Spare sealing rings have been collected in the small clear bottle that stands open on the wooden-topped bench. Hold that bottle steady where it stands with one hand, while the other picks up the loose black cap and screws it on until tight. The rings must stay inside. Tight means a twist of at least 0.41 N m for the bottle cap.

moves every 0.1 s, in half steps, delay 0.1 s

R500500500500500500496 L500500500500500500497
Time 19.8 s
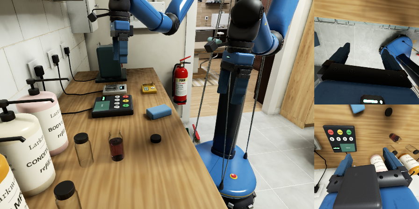C527 R463544424494599487538490408094e510517491 L550562382490599488492511599094e605533445

R505494495497506497500 L490492498503506505500
R511488488494514492492 L473480493505514514495
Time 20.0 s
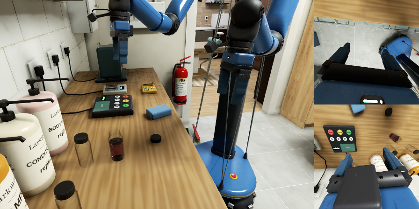C527 R464543423495599486536488407094e510517491 L549562382488599490494510599091e605533445

R522478477489528485500 L446462484509526529500
R537466462484542475488 L417442477515538547497
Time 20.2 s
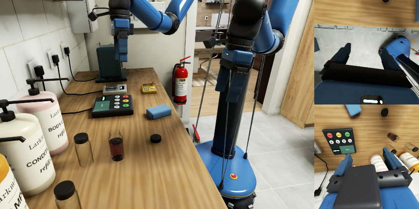C527 R466541421498598482526483405086e510516490 L544558381477597494503506600089e604530441

R545456454482552466500 L398426472518540560500
R548452450483556461496 L390416470518536568497
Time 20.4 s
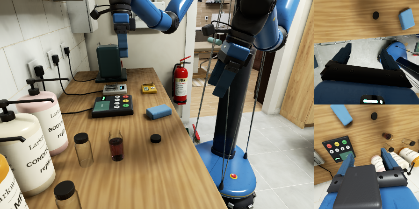C527 R469538417504597476510476403082e510516490 L535552378462593503514502599086e603528438

R548454450486556457500 L389410468516526574500
R548452450491554454496 L391408466516516574500
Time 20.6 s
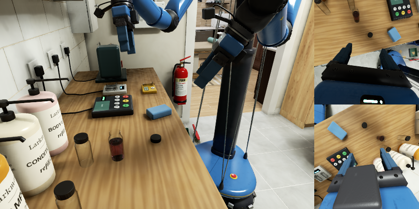C527 R476531410515593467478470407078e509513488 L520541374435574518528501596083e601519428

R547450452494552451500 L392406462516504574500
R547452454496550450496 L392406460517492572495
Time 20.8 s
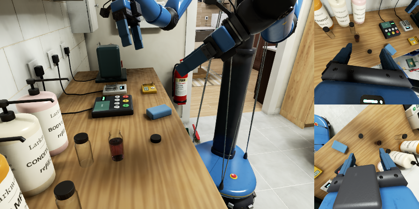C527 R480527406522590462461473412074e508512487 L511533371422559523530502595083e600515425

R544456457500546451500 L403412461516484566500
R538460462503538455496 L414422464515478555497
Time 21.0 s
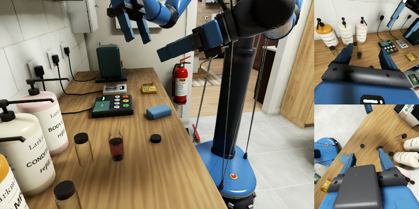C527 R486521400534583455436485424070e507508484 L497521366407529522524503597078e596506419

R528468472504528466500 L435442471512478540500
R518480484503518478500 L461464482508484525500
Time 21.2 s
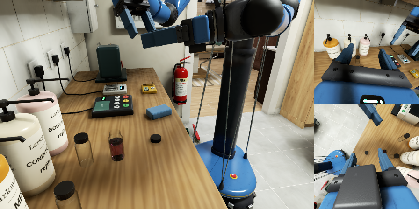C527 R490517396540579453427496432066e507506483 L489514362402513515516501599075e593502419

R510488492501510488500 L480480491505490514500
hold
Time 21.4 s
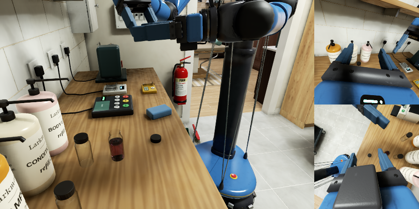C527 R491516395541577452424499435066e507506483 L487512361401508512512500599075e592501419

R502498500
hold
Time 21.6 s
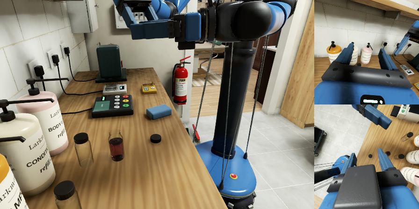C527 R491516395542577451424500435066e507506483 L487511361401507511511500599075e592501419

hold
R500502500 L500502500
R500508500e500508500 L500508500e500506498
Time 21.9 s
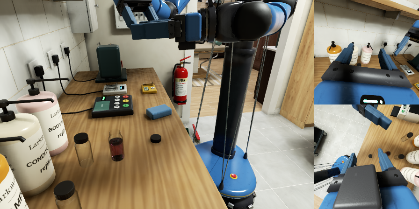C527 R491516395542577451424500435066e507506483 L487512361401507511511500599075e592501419

R500516502e500518500 L500516500e500516500
R500524502e500526500 L500524500e500526500
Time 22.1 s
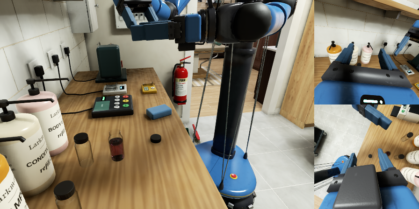C527 R491517395542577451424500435066e507508483 L487513361401507511511500599075e592503419

R500530500e500532500 L500530500e500532500
R500538500e500538500 L500538500e500538500
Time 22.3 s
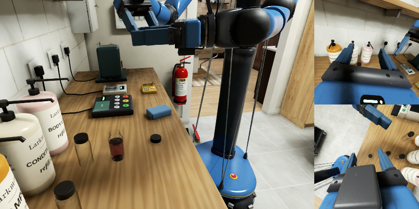C527 R491520395542577451424500435066e507512483 L487516361401507511511500599075e592506419

R500544500e500542500 L500544500e500540500
R500550500e501546502 L500550500e500538498
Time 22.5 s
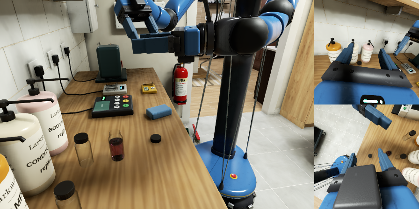C527 R491525395542577451424500435066e507516483 L487521361401507511511500599075e591511419

R502548500e501544502 L502548500e500540500
R502540500e500540500 L501540502e500540500
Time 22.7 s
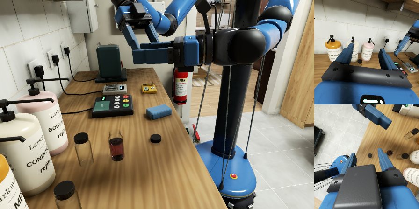C527 R491531395542577451424500435066e507522483 L486527361401507511511500599075e591515419

R500536500e500538500 L501536502e500538500
R500536502e500538500 L500536500e500536500
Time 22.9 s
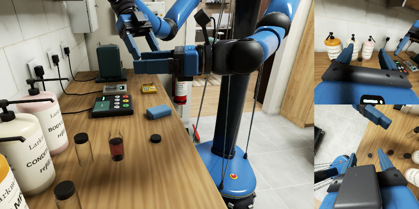C527 R491535395542577451424500435066e507526483 L487531361401507511511500599075e592520419

R500538502e500540500 L500538500e500538500
R500536500e500538500 L500536500e500540500
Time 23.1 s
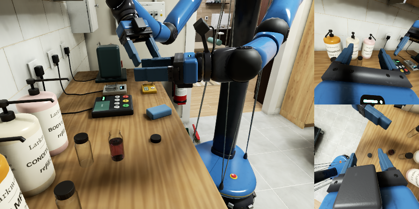C527 R491540395542577451424500435066e507530483 L487535361401507511511500599075e591524419

R500538500e500540500 L500540500e500540500
R502538500e500540500 L500538500e500540500
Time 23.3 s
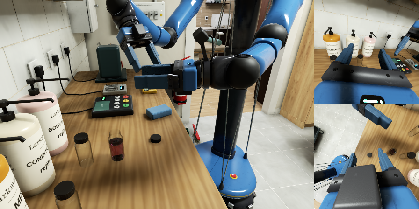C527 R491544395542577451424500435066e507534483 L487540361401507511511500599075e591528419

R502540500e500540500 L501540502e500540500
R502536500e500536500 L501536502e500538500
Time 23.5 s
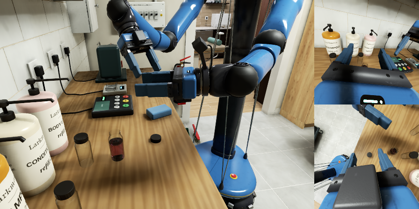C527 R491549395542577451424500435066e507539483 L486544361401507511511500599075e591533419

R500534502e500536500 L500534500e500536500
R500534502e498538500 L500534500e500538500
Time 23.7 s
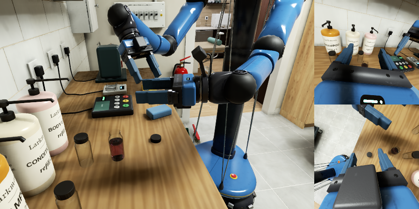C527 R491553395542577451424500435066e507543483 L487549361401507511511500599075e591537419

R500538500e500540500 L500540500e500540500
R500540500e500540500 L500540500e500540500
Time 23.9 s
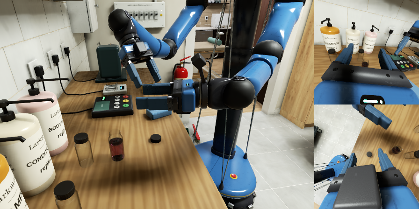C527 R491557395542577451424500435066e507547483 L487553361401507511511500599075e591541419

R500540500e500540500 L500538500e500540500
R502538500e500540500 L502536500e500540500
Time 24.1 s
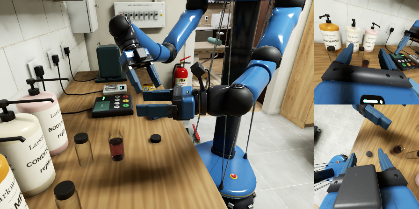C527 R491562395542577451424500435066e507552483 L486557361401507511511500599075e591546419

R502538500e500540500 L501538502e500540500
R500536500e500538500 L501538502e500538500
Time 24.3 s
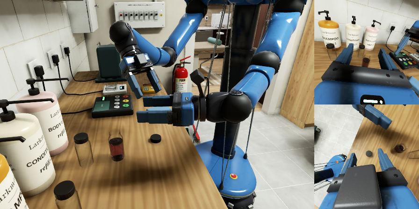C527 R491566395542577451424500435066e507556483 L487562361401507511511500599075e592550419

R500538500e500538500 L500538500e500536500
R500538502e500538500 L500536500e500538500
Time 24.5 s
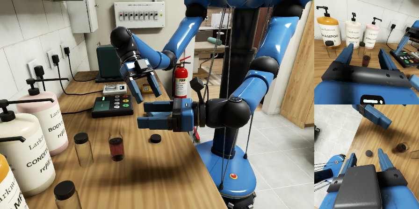C527 R491570395542577451424500435066e507561483 L487566361401507511511500599075e591554419

R500536502e500538500 L500536500e500538500
R500534500e498538500 L500536500e500538500
